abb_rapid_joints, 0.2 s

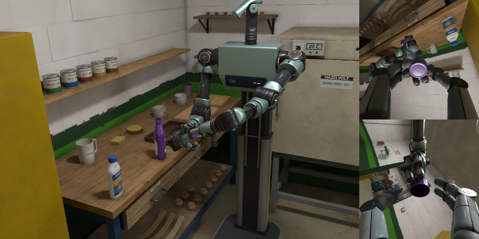R joints 10 2 75 -49 61 71, 595 -96 333, 54 68 50, -21 -47 86, 65, tips 0 -43 145, 12 39 147, -12 40 147. L joints 63 -12 31 54 -101 163, 606 -80 344, -31 -80 -52, 85 -47 23, 31, tips 0 25 146, 12 -22 146, -12 -25 147. Torso joints 914. Camera 1876 536 947, -82 -45 -35, -46 89 -4
T_ROB_R: MoveAbsJ [9.8,2.2,75.4,-49.1,60.9,71.2], vmax, fine, tool0;
T_ROB_R: g_MoveTo 64.8;
T_ROB_R: Set_thumb [0.0,-42.7,145.3];
T_ROB_R: Set_index [11.5,38.7,146.7];
T_ROB_R: Set_middle [-11.5,39.7,146.9];
T_ROB_L: MoveAbsJ [63.4,-12.4,30.9,53.6,-101.3,163.2], vmax, fine, tool0;
T_ROB_L: g_MoveTo 30.8;
T_ROB_L: Set_thumb [0.0,24.6,145.7];
T_ROB_L: Set_index [11.5,-22.1,146.1];
T_ROB_L: Set_middle [-11.5,-24.6,146.5];
Set_torso [914.2];

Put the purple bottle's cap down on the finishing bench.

T_ROB_R: g_MoveTo 56.4;
T_ROB_R: Set_thumb [0.0,-37.8,145.3];
T_ROB_R: Set_index [11.5,33.7,146.7];
T_ROB_R: Set_middle [-11.5,34.7,146.9];
T_ROB_L: g_MoveTo 15.4;
T_ROB_L: Set_thumb [0.0,14.3,142.6];
T_ROB_L: Set_index [11.5,-16.3,144.6];
T_ROB_L: Set_middle [-11.5,-13.0,143.0];
